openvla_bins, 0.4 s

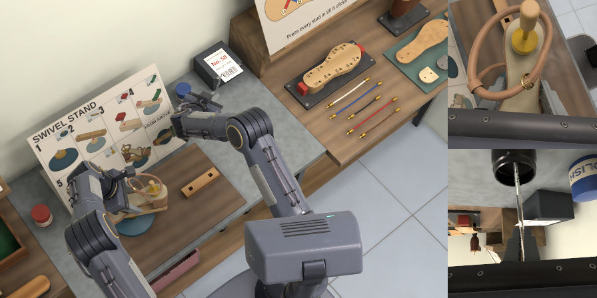R -31 -161 1992, 35 -40 84, -89 -41 18, 5. L -248 145 1806, 45 32 83, 23 86 -46, 52. Base. Camera 2590, 4 -48 -88

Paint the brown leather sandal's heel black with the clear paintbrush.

134 111 118 128 128 128 0 128 128 128 128 128 128 75 128 128 128
